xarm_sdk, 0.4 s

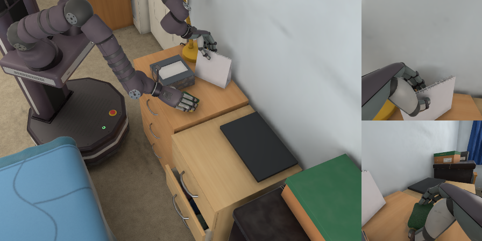R 744 -78 44, 45 54 -71, 88 -42 23, 67, tips 16 2 139, 21 80 140, 4 87 141, -13 93 136, -27 80 121. L 782 132 134, 54 -21 -82, -37 -93 -1, 15, tips 15 -27 139, 21 -56 140, 4 -57 141, -12 -55 137, -28 -54 121. Camera 1047 -1048 1169, -20 59 -78, 94 33 0
right.set_servo_cartesian([744.2, -78.3, 43.7, 162.1, -41.6, 76.5])
right.set_gripper_position(497)
right.move_thumb(15.7, 1.7, 139.5)
right.move_index(21.1, 80.0, 140.2)
right.move_middle(4.3, 86.8, 141.0)
right.move_ring(-12.7, 93.2, 136.2)
right.move_little(-27.2, 80.5, 120.8)
left.set_servo_cartesian([782.2, 132.4, 133.7, -179.6, -35.1, -22.1])
left.set_gripper_position(109)
left.move_thumb(15.1, -26.8, 139.2)
left.move_index(21.2, -56.5, 140.3)
left.move_middle(4.1, -56.5, 140.8)
left.move_ring(-12.0, -55.0, 136.5)
left.move_little(-27.5, -53.6, 120.9)

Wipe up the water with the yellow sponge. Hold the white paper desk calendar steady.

right.set_servo_cartesian([742.0, -43.5, 23.6, 162.1, -41.7, 76.5])
right.set_gripper_position(389)
right.move_thumb(14.9, 6.5, 139.5)
right.move_index(21.1, 80.4, 140.2)
right.move_middle(4.5, 82.9, 140.5)
right.move_ring(-12.9, 91.3, 136.2)
right.move_little(-27.2, 81.2, 120.8)
left.set_servo_cartesian([782.4, 132.2, 133.4, -179.6, -35.1, -22.1])
left.set_gripper_position(2)
left.move_thumb(15.3, -32.2, 138.7)
left.move_index(21.0, -55.0, 139.7)
left.move_middle(4.1, -54.3, 139.6)
left.move_ring(-11.9, -54.0, 136.2)
left.move_little(-27.5, -53.5, 120.9)
